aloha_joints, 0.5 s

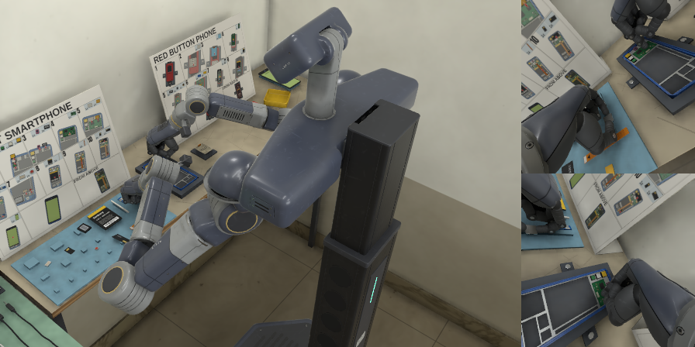R joints 22 54 -61 83 46 -72 5, 563 -25 27, 0 0 -100, 77 64 0, 0, tips 21 44 80, 17 46 124, 6 44 74, -10 40 66, -22 39 60. L joints 52 54 -90 115 26 -80 52, 471 135 12, 3 -1 -100, -100 9 -3, 4, tips 18 -33 106, 18 -60 108, 6 -44 71, -10 -40 63, -21 -40 57. Torso joints 537. Base. Camera -434 849 1078, 45 -62 -64, -79 -61 4
[0.913, 0.936, -1.568, 2.002, 0.448, -1.396, 0.903, 0.04, 0.018, -0.033, 0.106, 0.018, -0.060, 0.108, 0.006, -0.044, 0.071, -0.010, -0.040, 0.063, -0.021, -0.040, 0.057, 0.385, 0.946, -1.059, 1.455, 0.796, -1.256, 0.080, 0.00, 0.021, 0.044, 0.080, 0.017, 0.046, 0.124, 0.006, 0.044, 0.074, -0.010, 0.040, 0.066, -0.022, 0.039, 0.060, 0.537, 0.000, 0.000, 0.000]

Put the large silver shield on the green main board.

[0.899, 0.954, -1.533, 2.016, 0.475, -1.427, 0.900, 0.00, 0.018, -0.036, 0.104, 0.018, -0.056, 0.106, 0.006, -0.044, 0.066, -0.010, -0.040, 0.059, -0.021, -0.041, 0.053, 0.385, 0.945, -1.060, 1.453, 0.795, -1.255, 0.079, 0.00, 0.021, 0.045, 0.080, 0.016, 0.051, 0.126, 0.006, 0.044, 0.074, -0.010, 0.040, 0.066, -0.022, 0.039, 0.060, 0.537, 0.000, 0.000, 0.000]
